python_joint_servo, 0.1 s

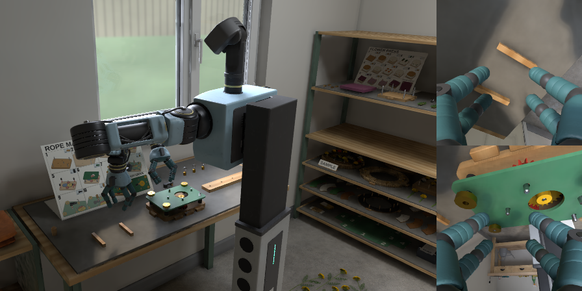R joints 59 16 -78 80 -85 90 -4, 360 25 129, -52 24 -82, -43 -90 1, 43, tips 18 -29 131, 19 29 131, -19 28 131, -19 -28 131. L joints 98 76 -125 130 -107 68 -103, 337 279 125, 0 0 -100, -94 -34 0, 42, tips 18 29 131, 19 -29 131, -19 -29 131, -19 29 131. Torso joints 762. Base. Camera -687 1075 820, 56 -76 -34, -79 -61 4
right.servo_j([1.033, 0.275, -1.358, 1.396, -1.481, 1.572, -0.065])
right.gripper.move(0.043)
right.move_thumb(0.018, -0.029, 0.131)
right.move_index(0.019, 0.029, 0.131)
right.move_middle(-0.019, 0.028, 0.131)
right.move_ring(-0.019, -0.028, 0.131)
left.servo_j([1.713, 1.327, -2.186, 2.275, -1.867, 1.192, -1.798])
left.gripper.move(0.042)
left.move_thumb(0.018, 0.029, 0.131)
left.move_index(0.019, -0.029, 0.131)
left.move_middle(-0.019, -0.029, 0.131)
left.move_ring(-0.019, 0.029, 0.131)
torso.move(0.762)
base.move(0.000, 0.000, 0.000)

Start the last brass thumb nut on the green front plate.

right.servo_j([1.018, 0.488, -1.366, 1.639, -1.541, 1.638, -0.154])
right.gripper.move(0.042)
right.move_index(0.019, 0.030, 0.131)
right.move_middle(-0.019, 0.029, 0.131)
left.servo_j([1.710, 1.326, -2.188, 2.272, -1.871, 1.188, -1.798])
torso.move(0.764)
